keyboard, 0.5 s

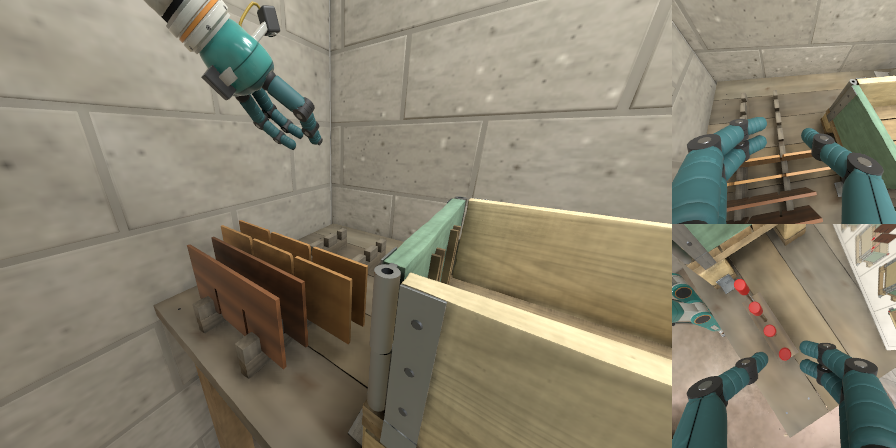R 580 145 -192, -13 94 32, 92 0 38, 34, tips 0 -26 146, 12 25 147, -12 25 147. L -53 -5 371, 54 68 50, 68 1 -73, 38, tips 0 28 145, 12 -27 146, -12 -27 146. Base. Head 31 21. Camera 1076, 0 35 94, 100 0 0

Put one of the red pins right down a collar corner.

R> d1 f6 s1 x1 L> x1
